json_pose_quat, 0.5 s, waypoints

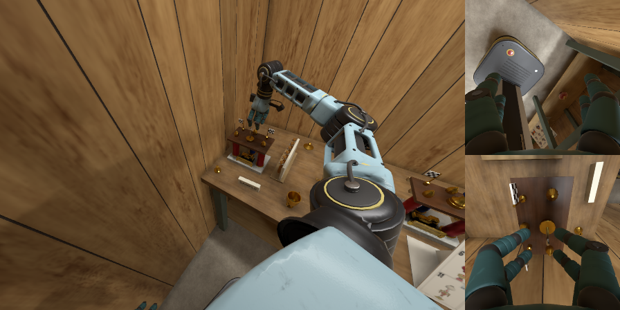R 487 -540 1019, 13 0 -99, -27 96 -3, 32, tips 18 -24 131, 19 24 131, -19 24 131, -19 -24 131. L 240 171 748, 11 -37 -92, 67 -65 34, 112, tips 19 66 131, 19 -66 131, -19 -66 131, -19 66 131. Base. Head -42 45. Camera 112 -56 1414, 53 -47 -71, -67 -74 0
{"right": {"position": [0.487, -0.540, 1.019], "rotation": [0.067, -0.137, 0.988, -0.007], "gripper": 0.032, "thumb": [0.018, -0.024, 0.131], "index": [0.019, 0.024, 0.131], "middle": [-0.019, 0.024, 0.131], "ring": [-0.019, -0.024, 0.131]}, "left": {"position": [0.240, 0.171, 0.748], "rotation": [0.198, 0.909, 0.366, -0.020], "gripper": 0.112, "thumb": [0.019, 0.066, 0.131], "index": [0.019, -0.066, 0.131], "middle": [-0.019, -0.066, 0.131], "ring": [-0.019, 0.066, 0.131]}, "base": [0.000, 0.000, 0.000], "head": [-0.731, 0.784]}

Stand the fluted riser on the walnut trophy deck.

{"right": {"position": [0.556, -0.377, 1.015], "rotation": [0.157, -0.136, 0.978, 0.018]}, "left": {"position": [0.240, 0.170, 0.748]}}
